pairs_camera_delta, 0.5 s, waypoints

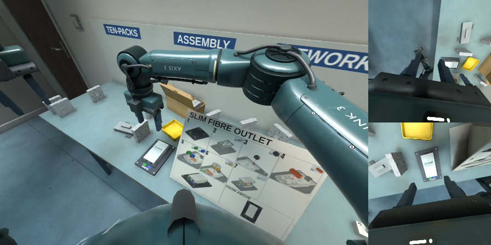R -121 2 474, 0 73 68, 87 34 -36, 70. L -382 -45 339, 1 73 69, 64 -53 56, 45. Base. Head 0 43. Camera 523, 0 -73 -68

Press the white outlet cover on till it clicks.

done
